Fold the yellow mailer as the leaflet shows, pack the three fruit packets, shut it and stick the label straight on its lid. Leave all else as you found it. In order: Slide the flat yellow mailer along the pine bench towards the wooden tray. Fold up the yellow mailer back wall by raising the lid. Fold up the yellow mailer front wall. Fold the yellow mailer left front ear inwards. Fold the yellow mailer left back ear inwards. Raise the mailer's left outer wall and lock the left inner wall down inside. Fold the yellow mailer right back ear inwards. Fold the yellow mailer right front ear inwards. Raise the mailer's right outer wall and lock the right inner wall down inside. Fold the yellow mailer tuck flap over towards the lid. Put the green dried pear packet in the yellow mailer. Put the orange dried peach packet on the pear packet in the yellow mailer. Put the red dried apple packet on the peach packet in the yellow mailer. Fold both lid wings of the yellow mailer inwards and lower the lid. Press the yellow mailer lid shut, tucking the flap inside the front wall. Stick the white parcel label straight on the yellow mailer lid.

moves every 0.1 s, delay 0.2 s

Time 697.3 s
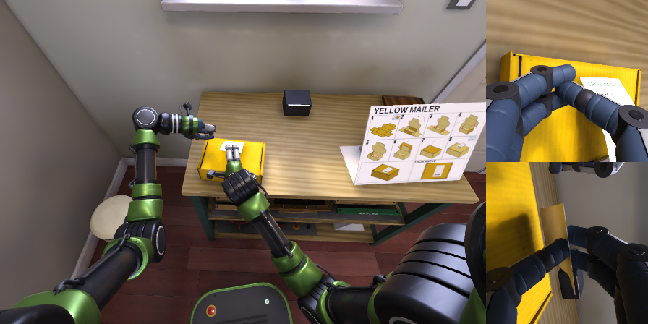C556 R486656365487519597507402520000t500495643i512506646m488506646e546659252 L467658388551577539586451485000t500500640i512497645m488498645e434644284 E492555

Lt500506502i500497501m500497501
R500500499t500521488i500479489m500479489 L502500499500501500500
R500501499t500516492i500483492m500484492 L505501499t500493497i500506497m500506497
R500503499t500512494i500487493m500487493 L510502500t500485493i500512494m500513494
R500505499t500510496i500488495m500489495 L516503500t500488495i500510495m500510495
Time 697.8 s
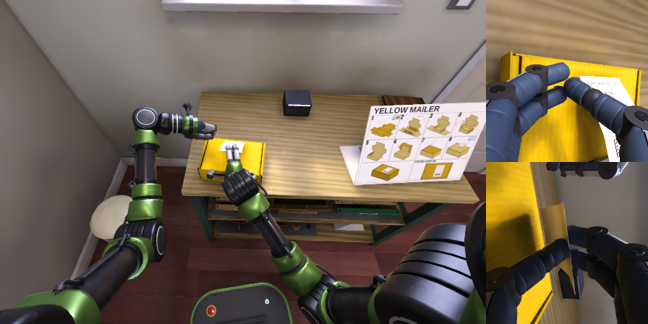C556 R486656365487519597507402520000t500495644i512506646m488506646e546659252 L468658388551577539586451485000t500506642i512493647m488494647e434644285 E492555

R500507498498500500500t500508496i500490495m500490495 L520504500t500496499i500504498m500504498
R500509496497500501500t500507497i500491496m500491496 L522505500t500504503i500498501m500498501
R500510495494500501500t500507497m500492496 L522505499
R500510494492500501500t500506498i500492497m500493497 L521505499
R500510494491500501500i500493497 L519506498
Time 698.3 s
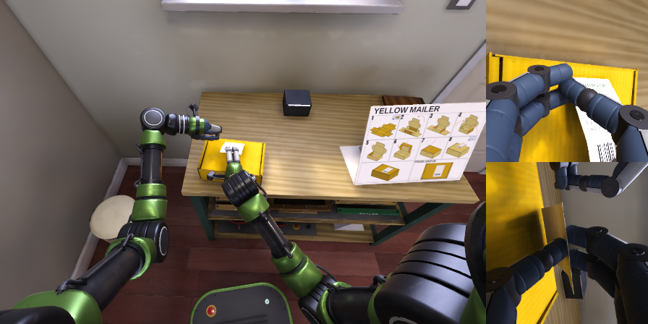C556 R486659365487521597507403523000t500493644i512506646m488506646e546659252 L474660388551577539586451485000t500503642i512495646m488495646e437644284 E492555

R499510494489500502500t500506498m500494497 L518506497
R500511495488500502500t500506498 L517507496
R500511497486500502500 L517508494i500501500m500501500
R500510498485500502500 L516509494t500501501
R500509500484500502500t500505498i500494497 L514510493
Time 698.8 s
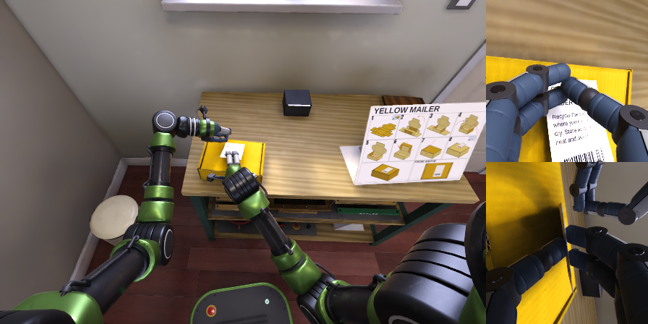C556 R486664363486535593509407536000t500493645i512506646m488506646e544659254 L482663387551577539586451485000t500503643i512494646m488495647e439645283 E492555

R500507500486500501500 L511511494
R500505500490500501500 L509512495m500501499
R500502500494500501500 L507513496
L505513496t500500501i500502499
L503511497
